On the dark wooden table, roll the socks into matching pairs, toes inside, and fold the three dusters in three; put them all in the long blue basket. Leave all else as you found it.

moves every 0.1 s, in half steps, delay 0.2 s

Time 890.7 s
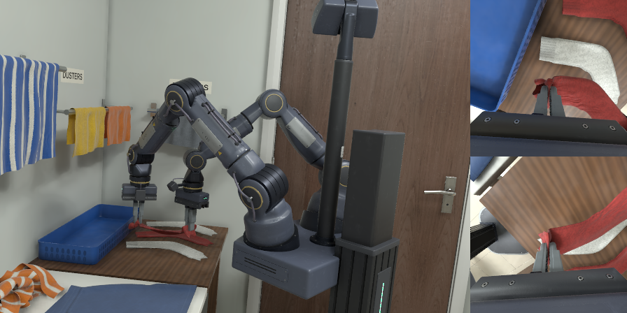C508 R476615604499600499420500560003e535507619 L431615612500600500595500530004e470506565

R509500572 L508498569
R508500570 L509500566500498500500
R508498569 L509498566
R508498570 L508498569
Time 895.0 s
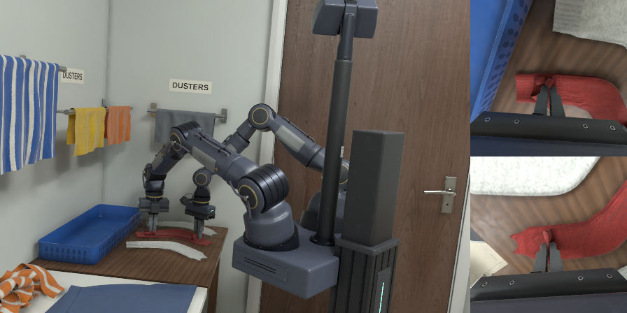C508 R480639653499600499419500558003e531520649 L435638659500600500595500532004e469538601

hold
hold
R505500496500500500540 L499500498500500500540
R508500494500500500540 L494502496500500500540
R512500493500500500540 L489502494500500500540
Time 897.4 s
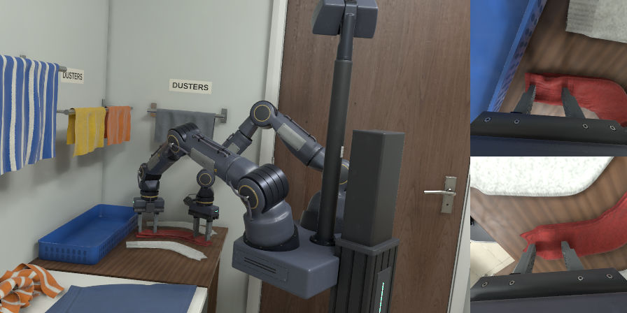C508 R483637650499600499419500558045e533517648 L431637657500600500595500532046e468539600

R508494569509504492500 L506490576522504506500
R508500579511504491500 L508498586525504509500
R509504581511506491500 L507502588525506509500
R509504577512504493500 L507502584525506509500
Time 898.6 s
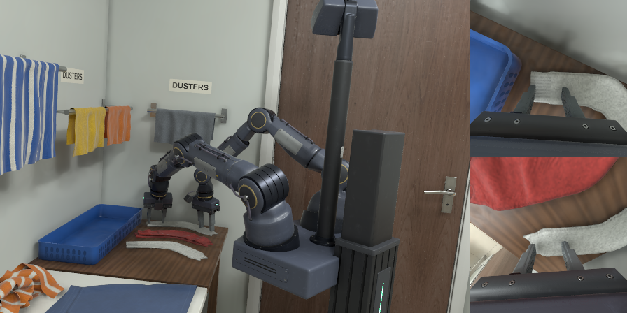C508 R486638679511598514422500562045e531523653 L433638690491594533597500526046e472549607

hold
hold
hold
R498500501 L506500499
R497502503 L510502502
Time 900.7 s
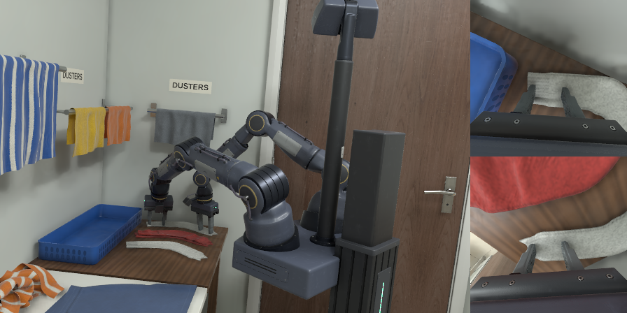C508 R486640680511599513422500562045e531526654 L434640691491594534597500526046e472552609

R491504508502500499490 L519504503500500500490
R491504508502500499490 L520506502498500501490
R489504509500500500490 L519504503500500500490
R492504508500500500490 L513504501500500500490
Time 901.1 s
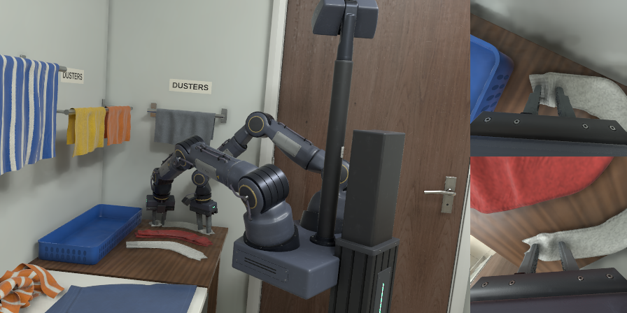C508 R484640682511598514422500563035e530528654 L436640692491594534596500526021e474550609

R500502504500500500490 L508506499499500498492
R503504501500500500490 L506506498499500498495
R503504501500500500490
R502502499500500500492
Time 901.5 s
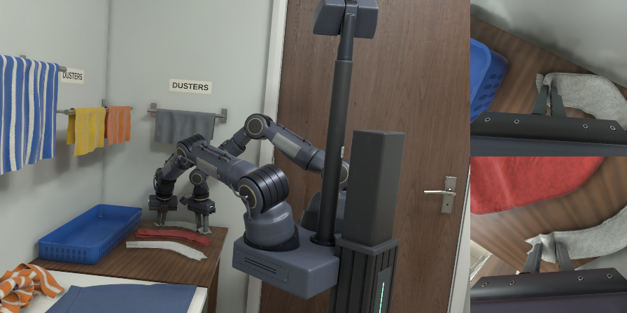C508 R482640683511598514422500562022e530529655 L438640693491594534596500526004e474550610

R502504499500500500492
R502504499500500500492 L506504498
hold
R504504498500500500495
hold
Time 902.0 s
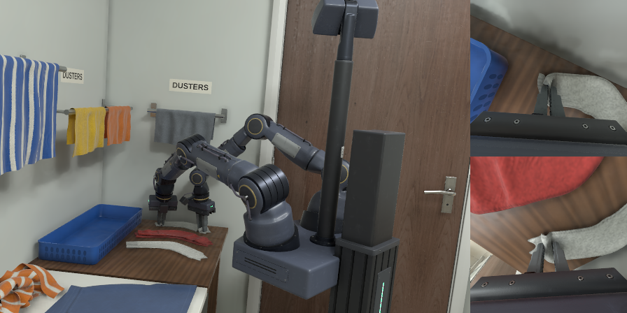C508 R482640683511599513422500563006e530529655 L438640693491594534596500526004e474549610

hold
hold
R503498497 L503498497
R503490497502500499490 L504490494
R503474492 L502474490
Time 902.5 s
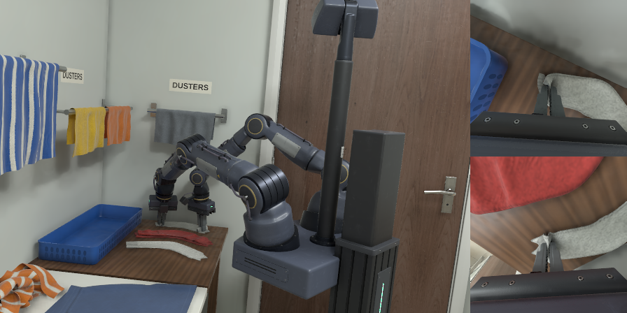C508 R482640683510599513422500563003e530529655 L438640693491594534596500526004e474549609

R501458487500500500500 L501458487
R501448478 L500448478
R500448470 L500450470
R498448460 L500448459
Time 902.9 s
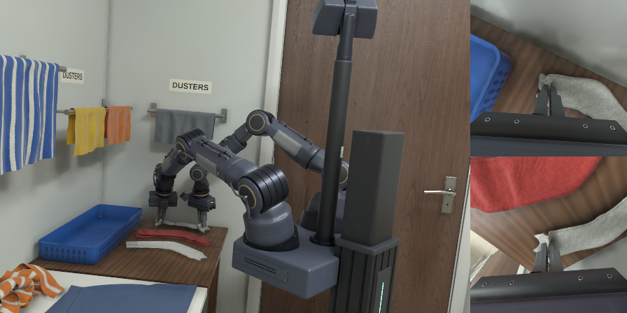C508 R482633681511598514422500563003e532523653 L438633690491594534596500526004e473542607

R497448451 L498448451
R497450447 L497448447
R499454446 L496452445
R496462441 L496460441
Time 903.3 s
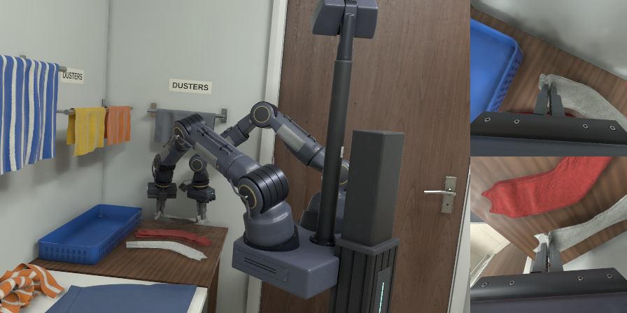C508 R481624673511598514422500563003e534517649 L437624682491594534596500526004e472532601

R496474434 L497472438498502501500
R495484428500502500500 L497486432
R496494425 L495494428500502500500
R496498424 L495498426
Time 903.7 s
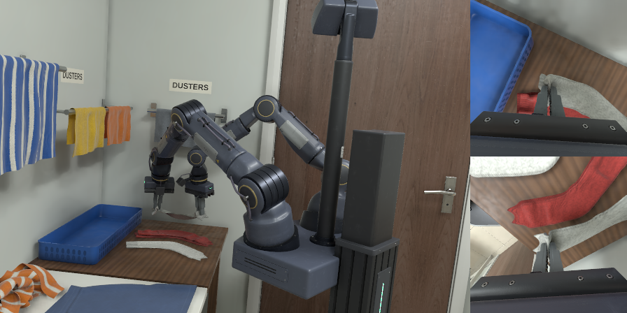C508 R480618661511598514422500563003e535512643 L436617670491594533597500526004e471521591

R495500422500502500500 L495498426500502500500
R496500424 L496500425
R496500424 L496500425
R496504425 L496504430500502500500
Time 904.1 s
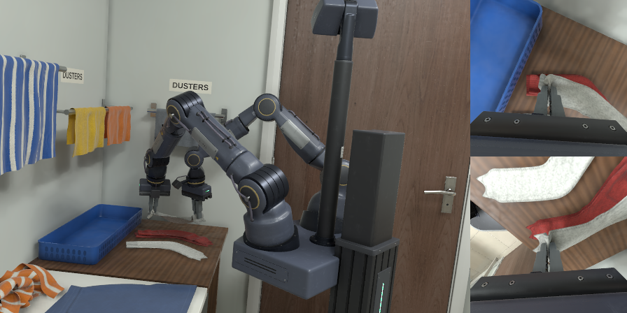C508 R479617645511598514423500564003e534510635 L435617655491594534597500525004e469515581

R497510432498502501500 L497510436
R497522442 L498522444
R497534453 L499534452
R500542463 L501542462
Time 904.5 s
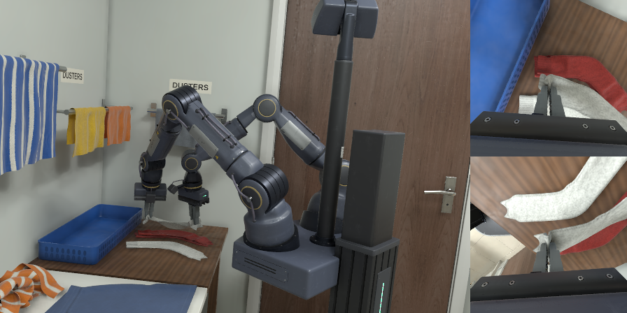C508 R477619629511598513424500565003e532512625 L433619640491594534597500524004e467511569

R499542468e479528472 L499542468
R500538474e483526475 L500538474
R500536480e483526481 L500536478
R500532485e485522491 L502532484
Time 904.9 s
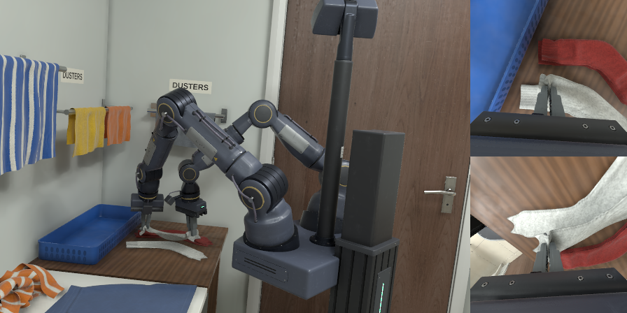C508 R477628622511598513424500565003e528517620 L433628633492594534597500524004e463515567

R502528488e486522493 L502528488
R503526488e488520492 L501526487
R501524487e490520491 L501524487
R501524487e490520491 L501522487
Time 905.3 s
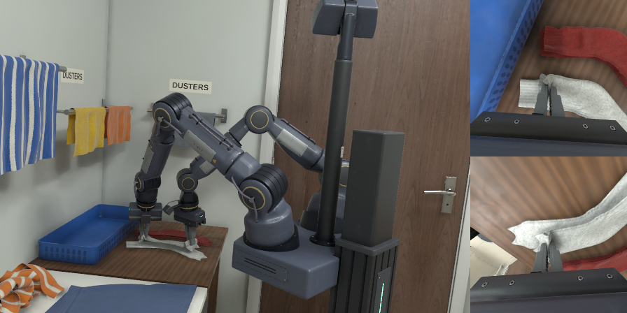C508 R476634620511598513424500565003e526520618 L432634631492594534597500524004e461517567

R502522488e491518493 L502520488
R502514490e493512494 L502514490
R501508493e494510496 L502508495
Re497506499 L503504497
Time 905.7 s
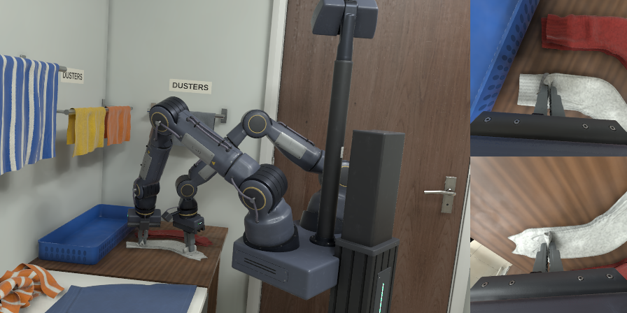C508 R476639617511598513424500565003e523524616 L432639628492594534597500524004e459520567

L502500499
hold
hold
hold
hold
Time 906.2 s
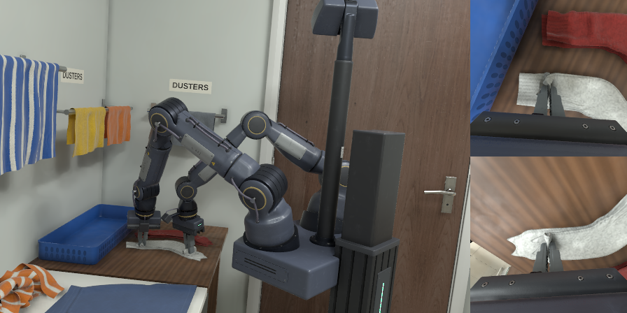C508 R476640617511599513424500565003e523525616 L432639627492594534597500524004e459521567

R506500498502500499540 L499498498500500500540
R508500494502500499540 L496498495500500500540
R513500490500500500540 L491498493500500500540
R515500489498500501540 L487498495500500500538
R517500488500500500540 L486498493
R516500491500500500531 L489500494
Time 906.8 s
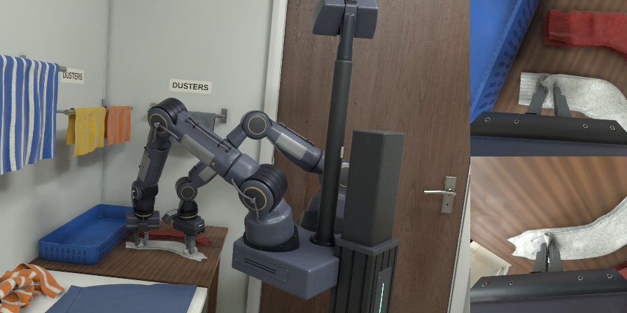C508 R477640615511598513424500565010e524524615 L430639626492594534597500524032e458522565

hold
L497498499
L500498500
hold
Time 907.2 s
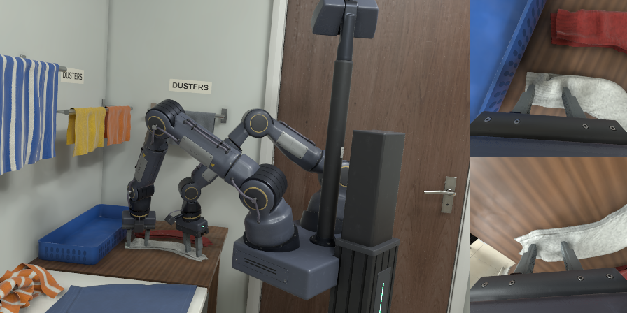C508 R479640614511598513424500565048e524523614 L428639626492594534597500523048e457522564

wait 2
R502496499500500500490 L502494499
R504492498 L503488497
R504484498499500503500 L502478495
R507480497498500505500 L502470490
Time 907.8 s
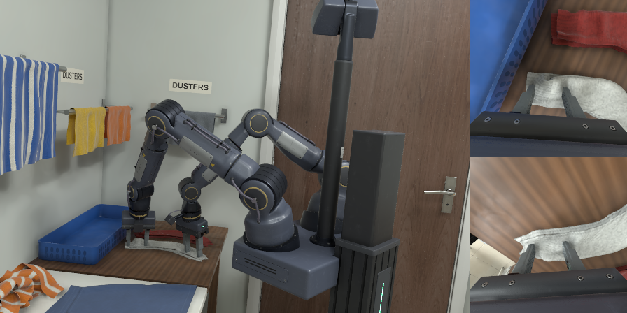C508 R479640614511598513424500565048e525523614 L428639625492594534597500524048e458522563

R508484494494500511500 L504466485
R511490491491500515500 L505466481
R512496488489500515500 L504468479
R512498488489500515500 L503468477
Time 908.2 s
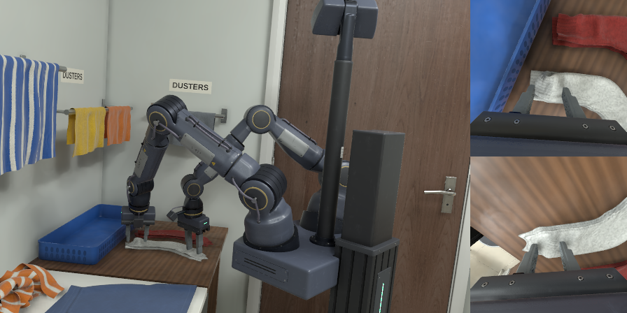C508 R480637613506599511424498565038e527518615 L428633623492594534597500524049e460517559

R509502492492500512500 L504468474
R507504495495502509500 L505468472
R504508498 L505470472
R504510500 L504470474
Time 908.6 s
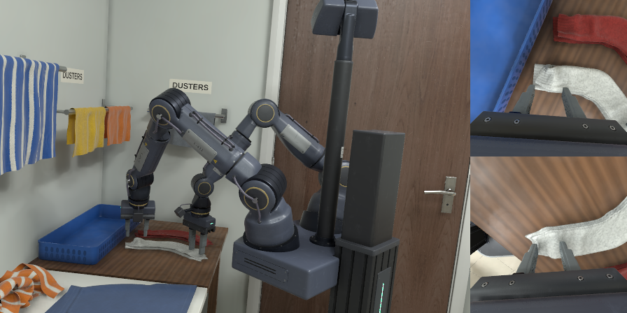C508 R482637611497600504424495565038e530515617 L428627618492594534597500524049e462513554

R503508501 L505478481
L503486488
hold
hold
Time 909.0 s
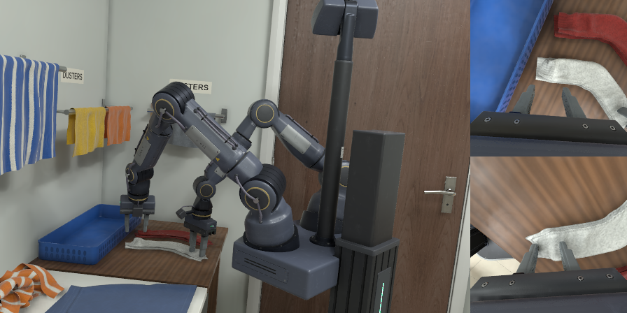C508 R482639611496600504425494566038e529515617 L429622614492594534597500524049e464510550

hold
L504498500
hold
R503502501
R503504501
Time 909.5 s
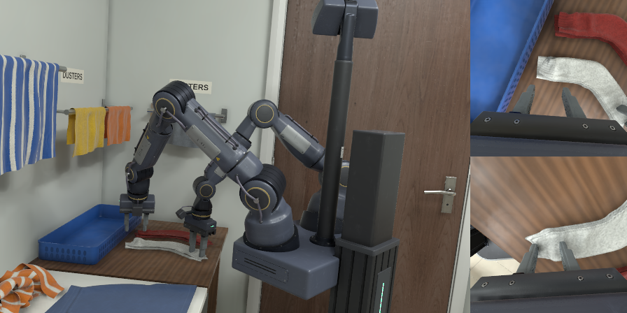C508 R482639611496600504425494566038e529515617 L429622613492594534597500524049e465509549

R503506501
R502504499
R502504499
R502504499
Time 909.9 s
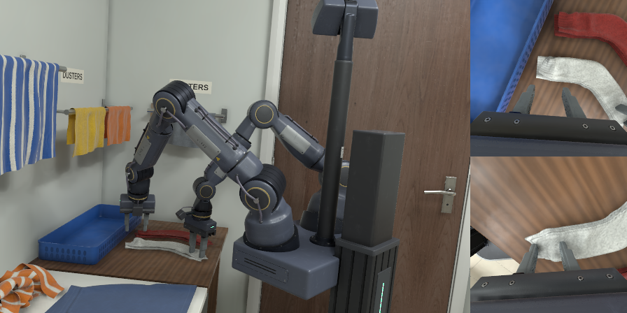C508 R482640611496600504425494566038e528516617 L429622613492594534597500524049e465509549

R503506501
R503506501
hold
hold
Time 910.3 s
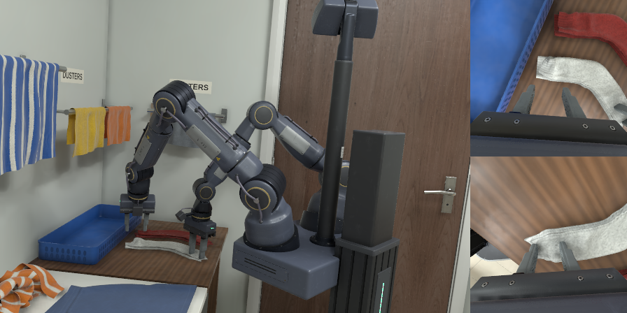C508 R482640611496600504425494566038e528517617 L429622613492594534597500524049e465509549

hold
R501504502500500500490
R500504504500500500490
R496504506501500502490
R493504509
R491502510501498502490
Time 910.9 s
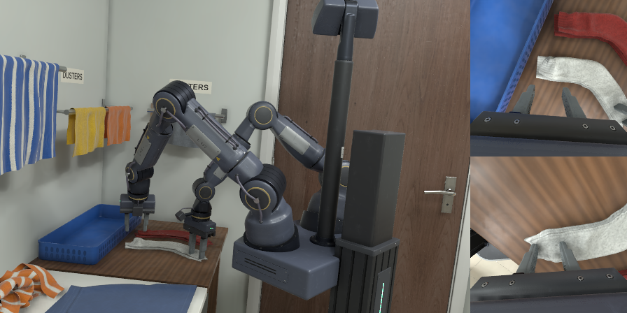C508 R482640611497600503425495566038e528517618 L429622613492594534597500524049e465509549

R493502509500498500490
R496504506500500500490
R500502504500502500490
R501502502500500500490
